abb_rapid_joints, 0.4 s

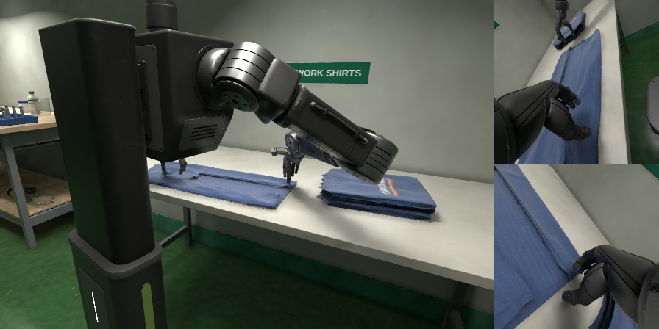R joints 49 40 -72 107 39 -53 31, 507 -65 66, 5 4 -100, 79 61 7, 43, tips 12 12 105, 18 67 105, 3 67 105, -11 68 102, -23 68 91. L joints 32 104 -84 140 26 -15 35, 266 292 73, 0 0 -100, -76 65 0, 43, tips 12 -12 105, 18 -67 105, 3 -67 105, -10 -68 102, -24 -69 92. Torso joints 752. Base. Camera -333 -526 408, 75 59 -30, 62 -79 1
T_ROB_R: MoveAbsJ [49.2,40.1,-71.6,106.6,38.8,-52.6,31.0], vmax, fine, tool0;
T_ROB_R: g_MoveTo 42.6;
T_ROB_R: Set_thumb [12.2,11.8,104.6];
T_ROB_R: Set_index [17.9,67.0,105.2];
T_ROB_R: Set_middle [3.1,66.9,105.3];
T_ROB_R: Set_ring [-10.7,67.8,102.2];
T_ROB_R: Set_little [-22.7,67.9,91.3];
T_ROB_L: MoveAbsJ [31.8,103.6,-84.1,140.4,25.8,-14.8,34.8], vmax, fine, tool0;
T_ROB_L: g_MoveTo 42.9;
T_ROB_L: Set_thumb [12.3,-11.6,104.5];
T_ROB_L: Set_index [17.7,-66.9,105.5];
T_ROB_L: Set_middle [3.5,-67.4,105.5];
T_ROB_L: Set_ring [-10.5,-67.7,102.2];
T_ROB_L: Set_little [-23.5,-69.5,92.0];
Set_torso [752.1];
Set_base [0.0,0.0,0.0];

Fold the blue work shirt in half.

T_ROB_R: MoveAbsJ [49.6,42.6,-72.1,109.5,43.2,-50.8,25.0], vmax, fine, tool0;
T_ROB_R: g_MoveTo 43.5;
T_ROB_R: Set_thumb [12.3,11.1,104.5];
T_ROB_R: Set_index [17.9,67.5,105.2];
T_ROB_R: Set_middle [3.1,67.3,105.3];
T_ROB_R: Set_ring [-10.7,68.3,102.2];
T_ROB_R: Set_little [-22.9,69.3,91.3];
T_ROB_L: MoveAbsJ [20.6,99.4,-63.2,137.5,52.2,-19.1,13.5], vmax, fine, tool0;
T_ROB_L: g_MoveTo 43.9;
T_ROB_L: Set_thumb [12.4,-10.9,104.5];
T_ROB_L: Set_index [17.6,-67.4,105.5];
T_ROB_L: Set_middle [3.5,-67.8,105.4];
T_ROB_L: Set_ring [-10.5,-68.2,102.2];
T_ROB_L: Set_little [-23.5,-69.8,91.9];
Set_torso [752.9];
Set_base [-0.1,-0.1,0.0];
